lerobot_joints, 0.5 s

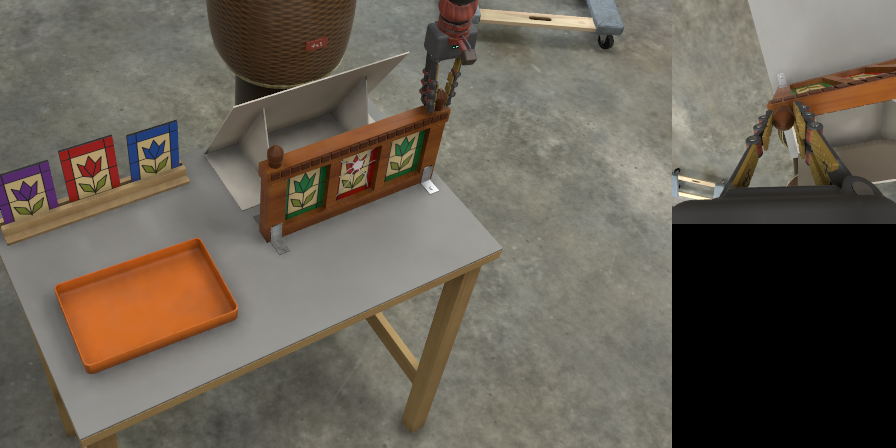R joints -5 8 54 70 1 47 -167, 619 59 236, 1 1 -100, -15 -99 -1, 31. Torso joints 393. Base. Camera 1642 -869 1354, -54 38 -75, 48 87 9
{"j1.pos": -5.2, "j2.pos": 8.0, "j3.pos": 54.1, "j4.pos": 70.1, "j5.pos": 1.0, "j6.pos": 46.9, "j7.pos": -166.6, "grip.pos": 23, "t1.pos": 393.1, "forward.pos": 0.0, "left.pos": 0.0, "turn_left.pos": 0.0}

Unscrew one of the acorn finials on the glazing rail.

{"j1.pos": -5.3, "j2.pos": 7.3, "j3.pos": 55.7, "j4.pos": 68.7, "j5.pos": 0.7, "j6.pos": 47.4, "j7.pos": -159.3, "grip.pos": 32, "t1.pos": 393.1, "forward.pos": 0.1, "left.pos": 0.1, "turn_left.pos": 0.0}
